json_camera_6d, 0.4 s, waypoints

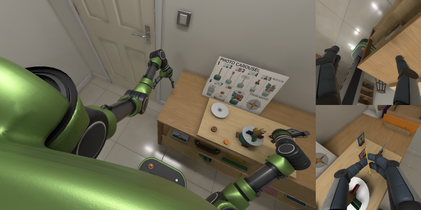R 657 173 666, 76 18 63, 22 83 -50, 0, tips 0 -9 145, 12 5 147, -12 7 146. L 42 -136 960, -12 71 70, 98 -2 18, 126, tips 0 75 145, 12 -74 147, -12 -74 147. Base. Camera 870, 0 -49 -87
{"right": {"position": [0.657, 0.173, 0.666], "rotation": [0.615, -0.520, -0.592, 0.220, 0.835, -0.505], "gripper": 0.000, "thumb": [0.000, -0.009, 0.145], "index": [0.012, 0.005, 0.147], "middle": [-0.012, 0.007, 0.146]}, "left": {"position": [0.042, -0.136, 0.960], "rotation": [-0.139, -0.708, 0.693, 0.984, -0.017, 0.180], "gripper": 0.126, "thumb": [0.000, 0.075, 0.145], "index": [0.012, -0.074, 0.147], "middle": [-0.012, -0.074, 0.147]}, "base": [0.000, 0.000, 0.000]}

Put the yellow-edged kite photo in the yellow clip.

{"right": {"position": [0.619, 0.105, 0.682], "rotation": [0.441, -0.779, -0.447, 0.674, 0.616, -0.407], "gripper": 0.000, "thumb": [0.000, -0.001, 0.142], "index": [0.012, -0.002, 0.144], "middle": [-0.012, 0.001, 0.144]}, "left": {"position": [0.042, -0.136, 0.960], "rotation": [-0.139, -0.708, 0.692, 0.984, -0.017, 0.180], "gripper": 0.126, "thumb": [0.000, 0.075, 0.145], "index": [0.012, -0.074, 0.147], "middle": [-0.012, -0.074, 0.147]}, "base": [0.000, 0.000, 0.000]}
